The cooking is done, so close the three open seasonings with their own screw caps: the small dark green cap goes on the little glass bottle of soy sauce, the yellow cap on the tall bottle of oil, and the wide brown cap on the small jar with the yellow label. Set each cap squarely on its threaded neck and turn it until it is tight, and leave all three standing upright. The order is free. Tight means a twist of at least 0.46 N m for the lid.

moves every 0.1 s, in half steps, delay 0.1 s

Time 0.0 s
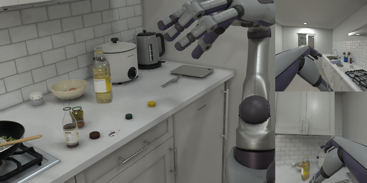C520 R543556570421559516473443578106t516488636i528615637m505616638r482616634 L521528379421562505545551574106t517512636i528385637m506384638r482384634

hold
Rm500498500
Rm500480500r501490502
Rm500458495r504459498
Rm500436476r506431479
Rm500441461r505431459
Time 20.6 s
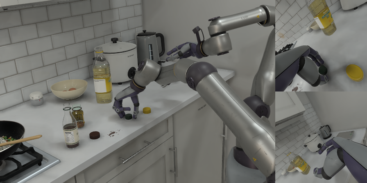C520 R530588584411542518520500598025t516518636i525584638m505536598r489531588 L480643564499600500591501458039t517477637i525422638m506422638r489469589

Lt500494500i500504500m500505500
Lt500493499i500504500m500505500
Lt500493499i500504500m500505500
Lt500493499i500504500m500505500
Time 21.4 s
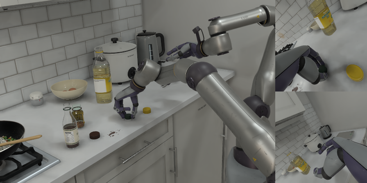C520 R530588584411542518520500598025t516518636i525584638m505536598r489531588 L480643564499600500591501458025t517471637i524429638m505430638r489469589

Lt503467487i499516495m500517492
Li499516494r500501495
Lt503469488i499518494m500518492r500501495
Lr500501495
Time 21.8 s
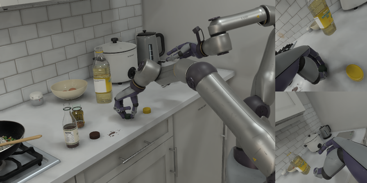C520 R530588584411542518520500598025t516518636i525584638m506536598r489531588 L480643564499600500591501458020t517467636i524430638m506431638r489471582

Lr500501495
Lr500501495
Rt500497501i500504501m500502504r500500501 Lr500501495
Rt500489502i501512502m500515520r500505511 Lr500500495
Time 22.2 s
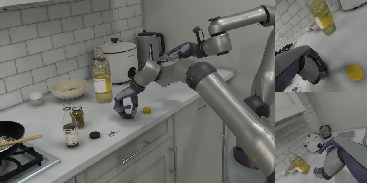C520 R530588584411542518520500598026t516518636i525584638m506536598r489531588 L480643564500600500591501458020t517467636i524430638m505431637r489472576

Rt500479501i502523501m500543536r498526535
Rt501477499i502524498m500563534r496559545 Lr500500497
Rt501480497i501515498m500561519r494570534
Ri501509498r496552513
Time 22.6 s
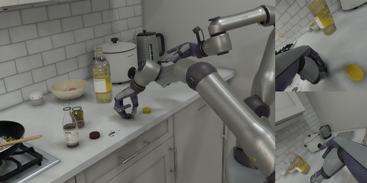C520 R530588584411542518520500598085t516496637i528609639m505586637r487569631 L480643564500600500591501458020t517467636i524430638m506431637r489472572

Rm500519500
Rm500508499r499516497
hold
Rt500506501i500499500m500499499r500503498 L501504499
